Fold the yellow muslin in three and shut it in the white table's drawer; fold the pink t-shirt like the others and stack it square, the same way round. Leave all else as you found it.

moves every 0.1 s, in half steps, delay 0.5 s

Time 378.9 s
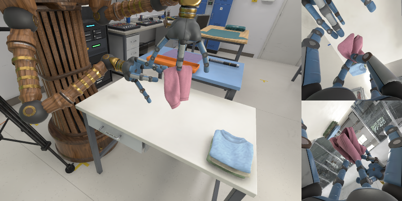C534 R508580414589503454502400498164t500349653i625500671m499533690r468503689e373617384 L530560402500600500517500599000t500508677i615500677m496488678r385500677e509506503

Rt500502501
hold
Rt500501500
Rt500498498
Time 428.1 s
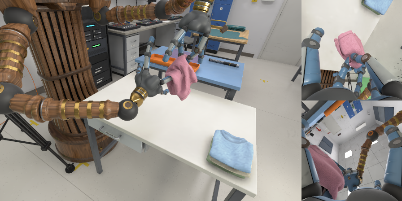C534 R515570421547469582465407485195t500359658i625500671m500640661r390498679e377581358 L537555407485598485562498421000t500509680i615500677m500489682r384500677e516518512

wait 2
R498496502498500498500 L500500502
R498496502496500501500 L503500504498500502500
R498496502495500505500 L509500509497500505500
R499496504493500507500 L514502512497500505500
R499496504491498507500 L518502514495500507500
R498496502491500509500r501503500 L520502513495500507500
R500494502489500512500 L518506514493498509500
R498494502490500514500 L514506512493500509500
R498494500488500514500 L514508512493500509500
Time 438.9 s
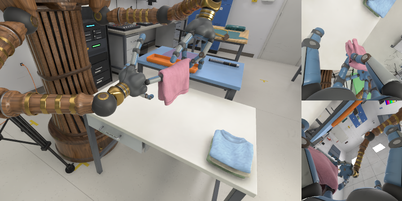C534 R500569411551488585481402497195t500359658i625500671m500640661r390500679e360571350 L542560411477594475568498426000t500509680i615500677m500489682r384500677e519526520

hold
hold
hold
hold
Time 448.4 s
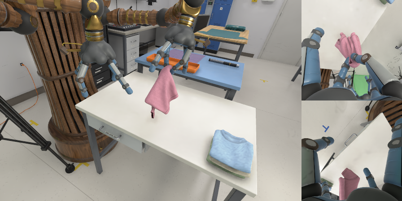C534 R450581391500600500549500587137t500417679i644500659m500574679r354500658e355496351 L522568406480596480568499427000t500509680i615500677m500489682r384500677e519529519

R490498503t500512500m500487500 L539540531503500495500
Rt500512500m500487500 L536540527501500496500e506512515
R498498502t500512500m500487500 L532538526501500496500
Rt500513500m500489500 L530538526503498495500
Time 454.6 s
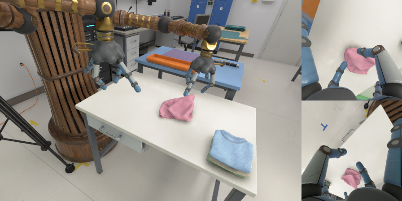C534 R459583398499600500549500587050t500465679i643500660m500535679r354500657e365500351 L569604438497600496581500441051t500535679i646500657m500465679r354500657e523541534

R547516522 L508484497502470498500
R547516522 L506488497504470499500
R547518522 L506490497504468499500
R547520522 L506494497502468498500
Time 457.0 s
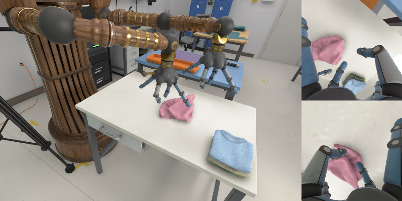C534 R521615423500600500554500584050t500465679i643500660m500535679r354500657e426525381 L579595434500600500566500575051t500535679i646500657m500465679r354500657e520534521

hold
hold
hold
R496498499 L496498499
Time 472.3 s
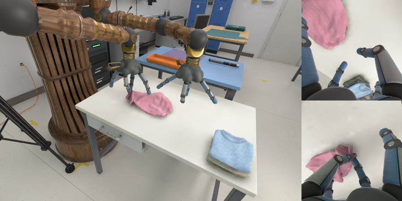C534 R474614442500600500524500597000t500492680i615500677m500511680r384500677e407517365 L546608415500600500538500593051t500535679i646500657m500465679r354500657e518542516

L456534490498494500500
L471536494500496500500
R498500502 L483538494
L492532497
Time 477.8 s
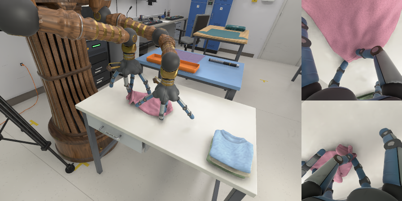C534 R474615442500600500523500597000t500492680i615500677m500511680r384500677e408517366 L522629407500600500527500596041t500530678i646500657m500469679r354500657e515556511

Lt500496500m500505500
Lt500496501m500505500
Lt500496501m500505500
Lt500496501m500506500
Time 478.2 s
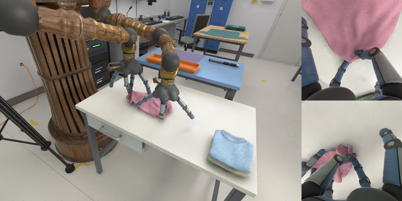C534 R474615442500600500523500597000t500492680i615500677m500511680r384500677e408517366 L522629407500600500526500596030t500525679i646500657m500475679r354500657e515556511

Lt500495500m500506499
Lt500495500m500506499
Lt500495500m500506499
Lt500496500m500505500
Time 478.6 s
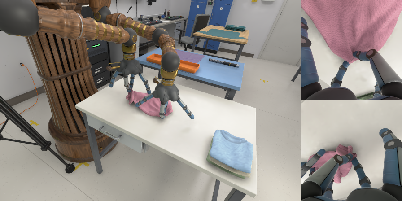C534 R474615442500600500523500597000t500492680i615500677m500511680r384500677e408517366 L522629407500600500527500596018t500518679i646500657m500481679r354500657e515556511

Lt500496500m500505500
Lt500501500m500507500
Lt500499499m500508500
Lt500489494i497500503m500516490r503500503
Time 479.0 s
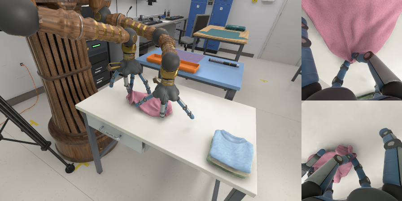C534 R474615442500600500523500597000t500492680i615500677m500511680r384500677e408517366 L522629407500600500526500596004t500511678i646500657m500487679r354500657e515556511

Lt500477487i493500506m500528478r507500506
R498498502 Lt500470480i492500506m500538467r507500506
Li492500506r508500506
Li492500506r508500506
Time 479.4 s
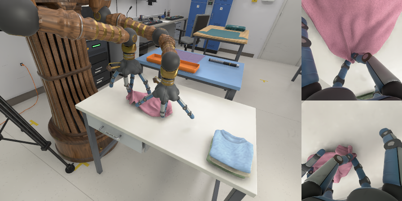C534 R474615442500600500523500597000t500492680i615500677m500511680r384500677e408517366 L522629406500600500527500596002t500511680i646500657m500490681r354500657e515556511

Li492500505r508500506
Li492500505r508500505
Li492500505r508500505
Li492500505r508500505
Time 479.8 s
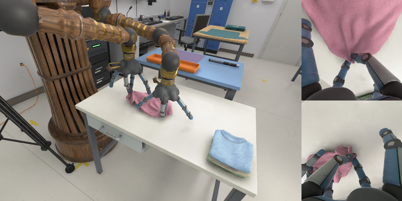C534 R474615442500600500523500597000t500492680i615500677m500511680r384500677e408517366 L522629406500600499527500596000t500509679i639500663m500490680r360500663e515556511

Li492500505r508500505
Li491500504
Li492500504
Lr501500500
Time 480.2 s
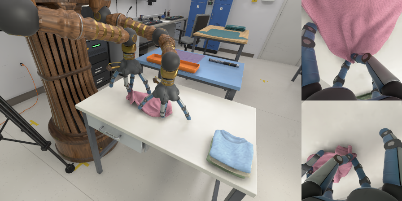C534 R474615442500600500523500597000t500492680i615500677m500511680r384500677e408517366 L522629406500600499527501596000t500509679i629500669m500490680r370500670e515556511

hold
Lr501500500
Lr503500501
Lr504500501
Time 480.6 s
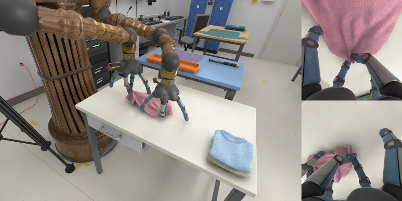C534 R474615442500600500523500597000t500492680i615500677m500511680r384500677e408517366 L522629406500600499527501596000t500509679i619500675m500490680r379500675e515556511

Lr504500501
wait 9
R500496500 L500496502
R500494500 L502488500
R500488500 L506476499
R500484500 L506462499e501476490
R500480500 L510452501e501472494
R500476500 L512446502e501474492
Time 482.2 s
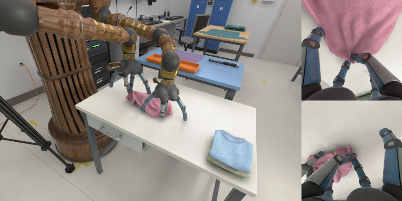C534 R474615442500600500523500597000t500492680i615500677m500511680r384500677e408517366 L522629406500600499527501596000t500509679i615500677m500490680r385500677e515556511

R500472500 L513444504e501474494
R502470500 L513440504e501472494
R502468502 L513442508e502472498
R505466503 L514442510500502500500e502472500
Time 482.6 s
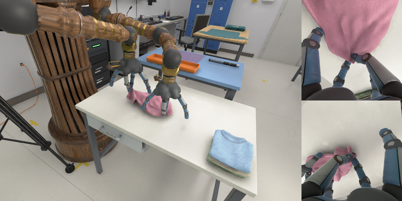C534 R474612442500600500523500597000t500492680i615500677m500511680r384500677e407516366 L523624406500600500526500596000t500509679i615500677m500490680r385500677e515553511

R507462507 L514444512e502474500
R508462511 L516444516e502474502
R508462515e512492513 L519444518e505472503
R513460518500502500500 L519442522e505470505
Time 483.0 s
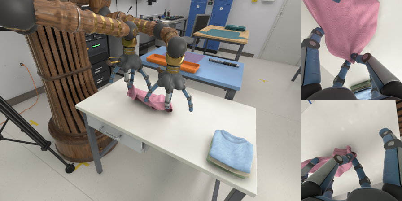C534 R475607441501600500523500597000t500492680i615500677m500511680r384500677e407512366 L526612407500600500526500596000t500509679i615500677m500490680r385500677e516546511

R513458522e511500509 L520444526e503474508
R517452524e519482520 L522442525500502500500e503472510
R516456528e524478527 L522444529
R520454532 L525444533
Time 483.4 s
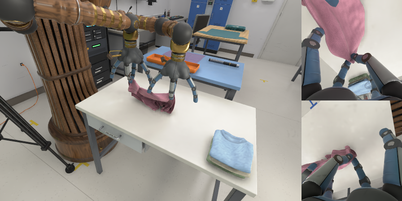C534 R476599442500600500523500597000t500492680i615500677m500511680r384500677e407508367 L530599409500600499527501596000t500509679i615500677m500490680r385500677e517540513

R521452534 L527446535
R523450537500502500500 L527446537
R524448539 L528444541502502500500e503462520
R524446543 L528444543e501444524
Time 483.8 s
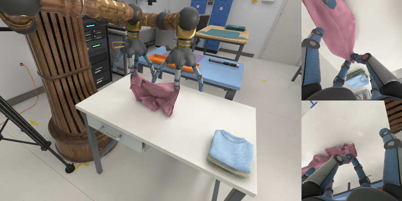C534 R479589447500600500524500597000t500492680i615500677m500511680r384500677e410505371 L535587414500600499528501596000t500509679i615500677m500490680r385500677e519533517

R526444545 L530444544e500450528
R529442547 L531446546e500462528
R531442548 L531446550e498454531
R531440552500502500500 L531446552e496452531
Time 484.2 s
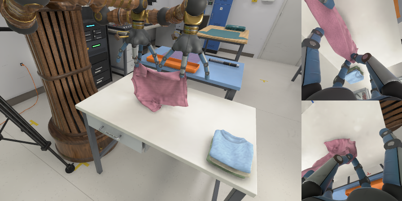C534 R485579454500600500525500597000t500492680i615500677m500511680r384500677e415499377 L541575422500600499528501596000t500509679i615500677m500490680r385500677e520527522

R529438553 L531446552500502500500e498466527
R529440553 L531450552e499478524
R529446547 L527456547e499482520
R524454539 L522464541e498486516
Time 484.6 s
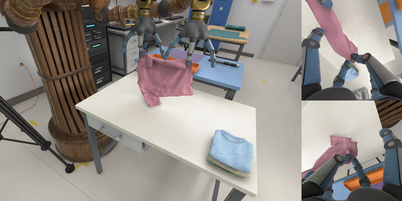C534 R491566464500600500525500597000t500492680i615500677m500511680r384500677e421494387 L548563432500600500529500596000t500509679i615500677m500490680r385500677e521516530

R514466528 L514474528502500500500
R506478517 L508482517
R501490506 L501490508
hold
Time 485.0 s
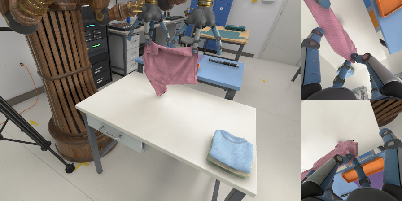C534 R498553476499600500526500597000t500492680i615500677m500511680r384500677e428489400 L556552444500600499530501595000t500509679i615500677m500490680r385500677e520507539

R498498500500500498500
hold
hold
hold
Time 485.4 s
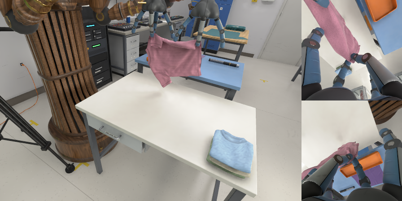C534 R502546483499600500526500597000t500492680i615500677m500511680r384500677e432486408 L560546451500600500530500595000t500509679i615500677m500490680r385500677e520504543

hold
hold
hold
hold
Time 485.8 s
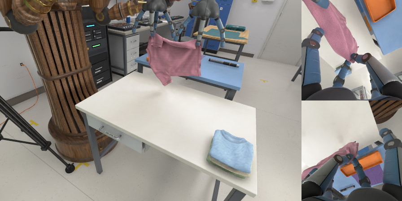C534 R503545483500600500526500597000t500492680i615500677m500511680r384500677e432486408 L560546451500600500530500595000t500509679i615500677m500490680r385500677e520504543

hold
hold
hold
hold
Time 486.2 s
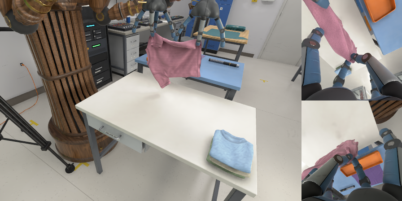C534 R503545483500600500526500597000t500492680i615500677m500511680r384500677e432486408 L560546451500600500530500595000t500509679i615500677m500490680r385500677e520504543

hold
hold
hold
hold
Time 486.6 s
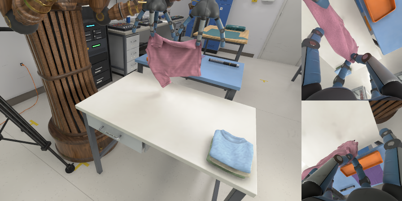C534 R503545483500600500526500597000t500492680i615500677m500511680r384500677e432486408 L560546451500600500530500595000t500509679i615500677m500490680r385500677e520504543

hold
hold
hold
hold
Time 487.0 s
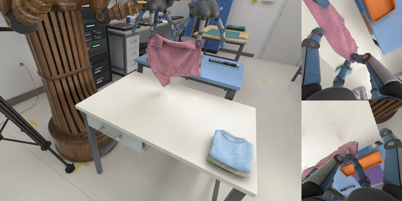C534 R503545483500600500526500597000t500492680i615500677m500511680r384500677e432486408 L560546451500600500530500595000t500509679i615500677m500490680r385500677e520504543

hold
hold
hold
hold
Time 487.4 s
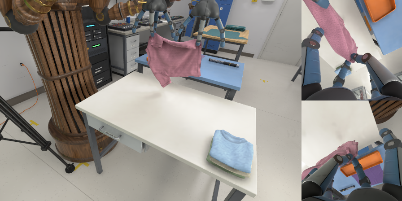C534 R503545483500600500526500597000t500492680i615500677m500511680r384500677e432486408 L560546451500600500530500595000t500509679i615500677m500490680r385500677e520504543

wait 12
R496502499 L496502499
R494508497 L495506497
R493516493500498500500 L493516493
R490524489 L490524489
R488532487500496500500 L488530487
R486536484 L484534486
R483538480502498500500 L481538480e503518490
R481538476504498497500 L481540476502500498500
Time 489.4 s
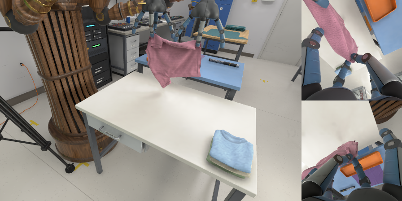C534 R502547483500600500526500597000t500492680i615500677m500511680r384500677e432487407 L560547451500600500530500595000t500509679i615500677m500490680r385500677e520505543

R478540475 L478540475
R478540473502500500500 L478538475502500498500
R478540475504500499500 L478538475504500497500
R478538473504500497500 L476538473
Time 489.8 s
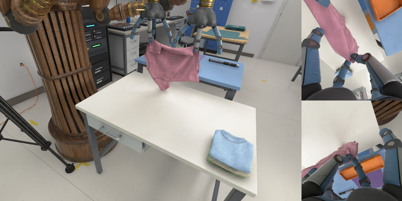C534 R500555480500600500524500597000t500492680i615500677m500511680r384500677e431489403 L558555448500600500530500595000t500509679i615500677m500490680r385500677e521509542

R476536471504500497500 L476538471502500500500
R476536471e483532462 L478536471504500497500e498516468
R478538471502500500500 L478536471e496512468
R478538471504500499500 L476536471502500498500
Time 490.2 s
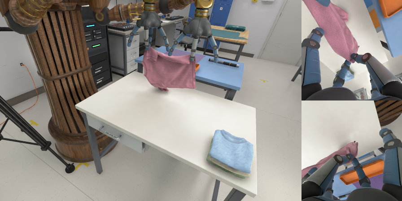C534 R496564474501600502523498597000t500492680i615500677m500511680r384500677e428493395 L554564442502600502530498595000t500509679i615500677m500490680r385500677e521512539

R478538473504500497500 L476538473504500497500
R476536471504500497500 L476538471
R476536469504500497500 L478536471502500498500
R478538469 L478536471504500497500
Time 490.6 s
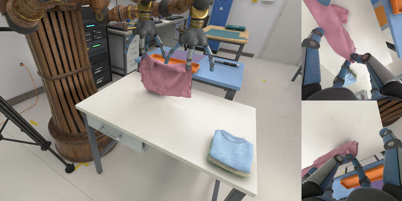C534 R492573468503600504523495597000t500492680i615500677m500511680r384500677e423498387 L549573436503600505530495595000t500509679i615500677m500490680r385500677e521516534

R478538471504500499500 L478536471504500497500
R478536471504500499500 L476534469502500498500e490518459
R476534469504500497500 L476534469502500498500e489512461
R476534469504500497500 L476534471504502497500
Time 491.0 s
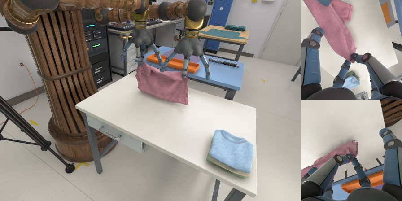C534 R488582462504600507523492597000t500492680i615500677m500511680r384500677e418503379 L545582429504600507530492595000t500509679i615500677m500490680r385500677e521520527

R476536469504500497500 L476534471504500497500
R478534469 L476534469502500498500
R478532469502500498500 L475534467502500498500
R476532469504500497500 L476532469504500497500
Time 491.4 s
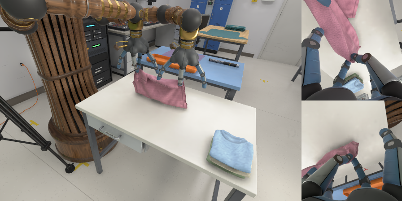C534 R483590455505599510523489597000t500492680i615500677m500511680r384500677e412508371 L540590422505599509529489595000t500509679i615500677m500490680r385500677e519524520

R475534467 L476532469
R475532467502500500500 L476532469502500498500
R476532469504500499500 L476532469501500496500e478512455
R475532467504500497500 L475530467502500498500e475516451
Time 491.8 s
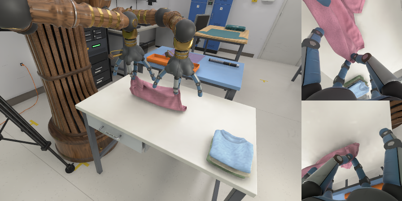C534 R478598448507599512522487597000t500492680i615500677m500511680r384500677e405512364 L535598415507599512530487595000t500509679i615500677m500490680r385500677e517528512

R475530465e458530475 L475528465502500498500e473520451
R475530467502500498500 L475530467502500498500
R475530467504500497500 L475528467502500498500
R475526465 L475524467502500498500
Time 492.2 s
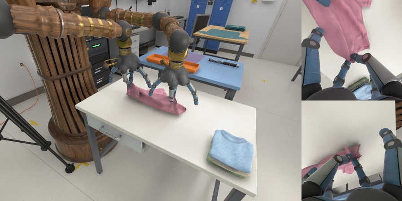C534 R473606440508599515522484596000t500492680i615500677m500511680r384500677e396517358 L530606408508599515529484594000t500509679i615500677m500490680r385500677e513532503

R475526465502500500500 L473528467504502497500
R475526467502500500500 L473526467
R475524467502502498500 L475522467501500496500
R478520471502500498500 L478520469
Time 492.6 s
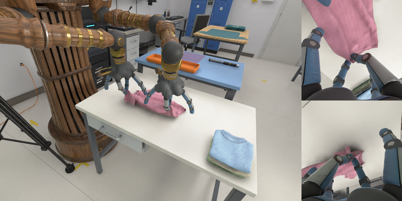C534 R468613432510598517522481596000t500492680i615500677m500511680r384500677e387523353 L525613400509598517529481594000t500509679i615500677m500490680r385500677e507535493

R482516474502500500500 L480516474502500498500
R485512480502500500500 L485512482e464506460
R490508485 L490508487
R493504493 L493502493
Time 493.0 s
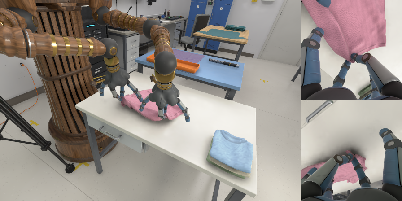C534 R463619424511598519522479595000t500492680i615500677m500511680r384500677e377528348 L520619392510598519529479593000t500509679i615500677m500490680r385500677e500540483

R496502499 L496500501500500498500
hold
R500498502
hold
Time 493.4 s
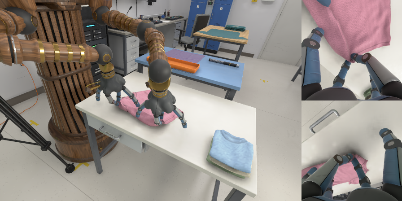C534 R459623418512597521521477595000t500492680i615500677m500511680r384500677e368530346 L516623386511597521529477593000t500509679i615500677m500490680r385500677e493542475

hold
hold
L501498504
R501498504
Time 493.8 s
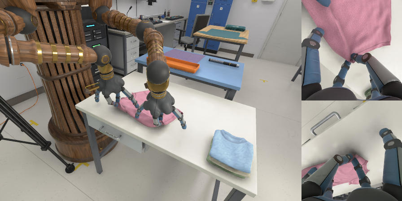C534 R459624418512597521522477595000t500492680i615500677m500511680r384500677e367531346 L515624385512597521528476593000t500509679i615500677m500490680r385500677e491542474

L501498504
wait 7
Rt500530479
Rt500521485i506500497m500470477r495500497 Lt500482486i506500497m500530476r494500498
Rt500496496i519500490m500496491r483500491 Lt500504496i517500491m500503492r481500490
Rt500479498i520500489m500519498r483500490 Lt500517499i524500485m500477500r477500486
Rt500477500i520500487m500525500r480500487 Lt500521501i520500486m500475500r480500487
Rt500478501i514500489m500526504r484500488 Lt500523503i515500489m500475503r487500490
Rt500490500i510500492m500512502r488500491 Lt500512502m500489501r492500493
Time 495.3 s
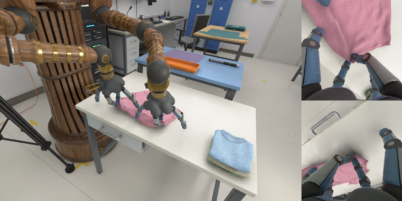C534 R459624418512597521522477595000t500492680i615500677m500511680r384500677e367531346 L516624386512597521528476593000t500509679i615500677m500490680r385500677e492542474

Rt500497500 Li504500497m500497501r497500497
Lt500499500m500501500r497500497
Lt500499500r497500497
Lr497500497
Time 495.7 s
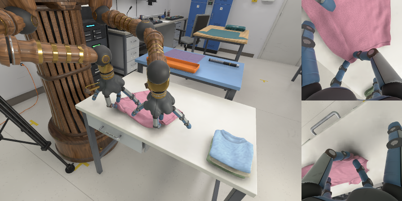C534 R459624418512597521522477595029t500474678i636500666m500523677r366500667e367531346 L516624386512597521528476593029t500524677i637500664m500475678r362500664e492542474

Lr497500497
Lr497500497
Lr497500497
Lr497500497
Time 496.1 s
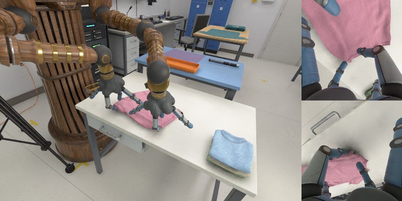C534 R459624418512597521522477595050t500465679i646500658m500535679r354500658e367531346 L516624386512597521528476593051t500535679i646500658m500465679r359500662e492542474

Lr496500496
hold
Lr494500495
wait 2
Lr495500496
Lr495500496
Lr495500496
Lr496500496
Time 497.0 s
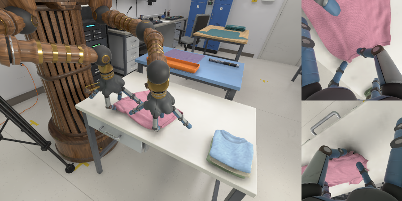C534 R459624418512597521522477595050t500465679i646500657m500535679r354500658e367531346 L516624386512597521528476593050t500535679i646500658m500465679r363500665e492542474

Lr497500497
hold
R498494502 L500494502
R496490503 L500486502
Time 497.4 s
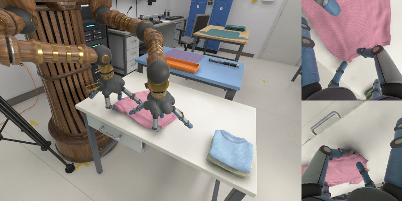C534 R459624418512597521522477595050t500465679i646500657m500535679r354500658e367531346 L516624386512597521528476593050t500535679i646500658m500465679r358500662e492542474

R494482503 L500476500
R492474503 L502468500
R490468503 L506462497
R490466503 L508460497
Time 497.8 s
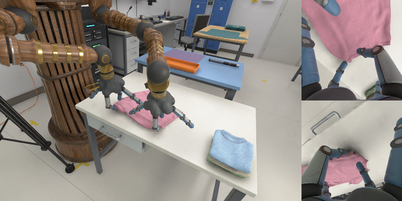C534 R459624418512597521522477595050t500465679i646500657m500535679r354500658e367531346 L516624386512597521528476593050t500535679i646500658m500465679r354500658e492542474

R492468503 L512462498498500502500
R493470505 L516464500495502505500
R493472507498500500500 L527468506491504505500
R493474509496500503500 L536470513489504506500
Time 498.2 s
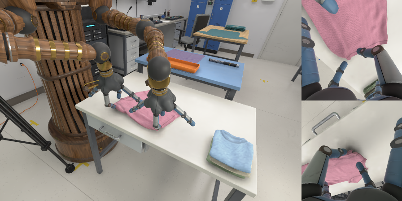C534 R458620418512597521522477595050t500465679i646500657m500535679r354500658e366528346 L516619385512597521529476593050t500535679i646500658m500465679r354500658e491540474

R495474509495500505500 L543470522489502508500
R495474509495500505500e515488504 L548472528487504508500e533486538
R495476509494500503500e513482506 L553474533487504508500
R495476509494500503500e515478508 L554476537489504508500
